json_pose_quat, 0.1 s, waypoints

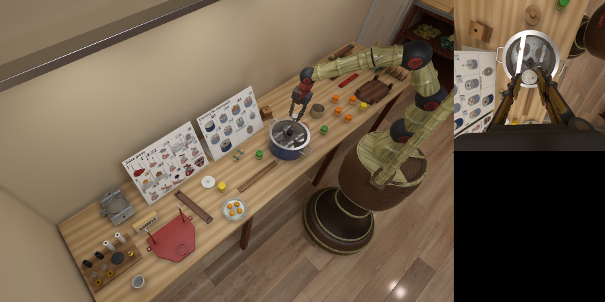R 508 229 288, 3 -1 -100, -98 -18 -3, 36. Base. Camera 12 1230 1435, 41 -40 -82, -69 -72 0
{"arm": {"position": [0.508, 0.229, 0.288], "rotation": [0.007, -0.768, 0.640, -0.014], "gripper": 0.036}, "base": [0.000, 0.000, 0.000]}

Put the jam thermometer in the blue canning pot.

{"arm": {"position": [0.508, 0.228, 0.285], "rotation": [0.009, -0.768, 0.640, -0.014], "gripper": 0.000}, "base": [0.000, 0.001, 0.000]}
